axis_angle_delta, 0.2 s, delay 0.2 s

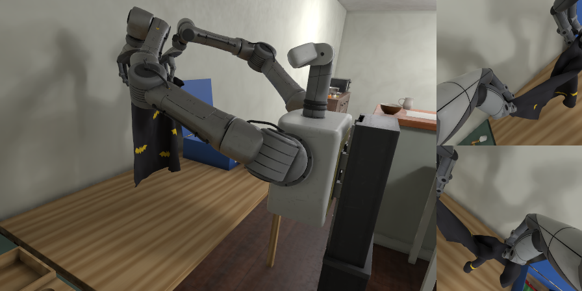R 741 -208 1288, -18 0 -98, 98 7 -18, 0, tips 16 38 135, 25 52 135, 8 55 137, -11 51 132. L 742 5 1287, -18 1 -98, -97 18 18, 0, tips 17 -39 135, 26 -52 135, 5 -54 136, -11 -51 132. Base. Camera -94 855 1426, 44 -84 -31, -87 -49 7

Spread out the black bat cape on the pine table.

right position: 0.4 0.0 0.0; rotation: 0.01 -1.00 0.00 1.0; thumb: 0.7 4.7 -2.5; index: -0.8 -2.3 -1.3; middle: -0.3 -1.7 -1.0; ring: 0.0 0.0 0.0
left position: 0.5 0.0 0.1; rotation: -0.04 -1.00 0.00 1.2; thumb: 0.7 -4.6 -2.4; index: -0.8 2.4 -1.3; middle: 0.0 1.6 -0.9
